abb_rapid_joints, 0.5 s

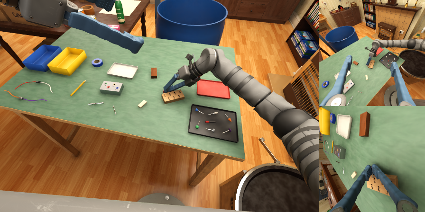R joints 56 23 -59 76 -118 80 -4, 611 4 24, 4 65 -76, 34 -72 -60, 1. L joints 79 52 -31 139 -123 101 -9, 418 109 427, 56 -61 -56, -81 -55 -22, 124. Camera 94 5 578, 60 4 -80, 7 -100 0
T_ROB_R: MoveAbsJ [55.8,23.2,-58.6,75.9,-117.6,80.1,-4.1], vmax, fine, tool0;
T_ROB_R: g_MoveTo 1.1;
T_ROB_L: MoveAbsJ [78.8,51.6,-31.4,138.9,-122.8,101.1,-9.0], vmax, fine, tool0;
T_ROB_L: g_MoveTo 124.0;

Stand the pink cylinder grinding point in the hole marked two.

T_ROB_R: MoveAbsJ [53.4,27.8,-57.1,89.3,-120.8,76.2,-4.5], vmax, fine, tool0;
T_ROB_R: g_MoveTo 0.1;
